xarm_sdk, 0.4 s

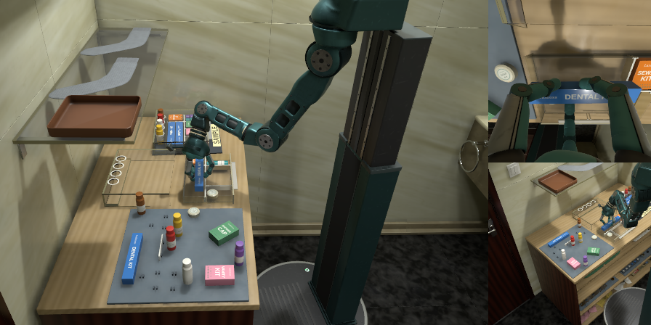R 426 -228 80, 0 0 -100, -64 -77 0, 39, tips 0 -25 152, 23 13 152, -27 16 153. Base. Camera 592 1033 1014, -22 -79 -57, -97 24 4
arm.set_servo_cartesian([425.8, -227.5, 80.5, -180.0, 0.0, -39.9])
arm.set_gripper_position(224)
arm.move_thumb(0.0, -25.4, 152.1)
arm.move_index(23.1, 13.3, 151.9)
arm.move_middle(-27.1, 15.6, 152.6)
base.move(0.0, 0.0, 0.0)

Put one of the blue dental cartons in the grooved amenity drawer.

arm.set_servo_cartesian([427.0, -229.1, 61.1, -180.5, 0.1, -39.9])
arm.set_gripper_position(137)
arm.move_thumb(0.0, -20.6, 150.2)
arm.move_index(18.0, 14.3, 151.1)
arm.move_middle(-18.1, 8.6, 149.6)
base.move(0.1, 0.0, 0.0)
